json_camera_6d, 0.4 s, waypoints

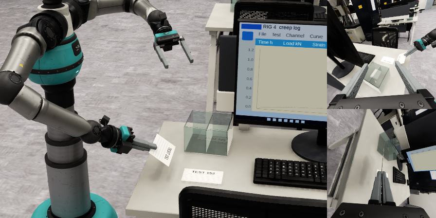R -36 121 1715, 77 24 60, 57 -69 -45, 1. L 51 -162 1877, 33 74 -59, -94 23 -24, 80. Camera 927, -2 -91 -42
{"right": {"position": [-0.036, 0.121, 1.715], "rotation": [-0.303, -0.682, 0.666, 0.566, -0.691, -0.450], "gripper": 0.001}, "left": {"position": [0.051, -0.162, 1.877], "rotation": [0.043, -0.635, -0.771, -0.942, 0.231, -0.243], "gripper": 0.080}}

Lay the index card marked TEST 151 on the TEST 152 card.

{"right": {"position": [0.002, 0.106, 1.707], "rotation": [0.135, -0.798, 0.587, 0.689, -0.350, -0.635], "gripper": 0.000}, "left": {"position": [0.051, -0.162, 1.877], "rotation": [0.043, -0.635, -0.771, -0.942, 0.231, -0.243], "gripper": 0.080}}
